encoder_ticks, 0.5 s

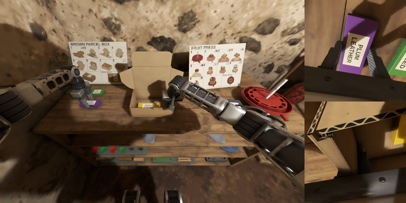R joints 55 21 -63 79 40 -81 49, 566 -110 823, 36 0 -93, 0 100 0, 9. L joints 72 37 -78 38 80 -80 -89, 572 397 824, -1 -1 -100, 100 0 -1, 49. Torso joints 405. Base. Head 0 45. Camera 121 0 1280, 71 0 -71, 0 -100 0
2674,2292,1336,2948,2507,1127,2601,9,2870,2465,1164,2485,2962,1135,1036,49,405,0,0,2048,2047,2560

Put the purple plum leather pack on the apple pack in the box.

2674,2288,1336,2938,2514,1124,2596,4,2904,2490,1174,2534,2956,1089,1058,47,405,0,0,2048,2048,2560
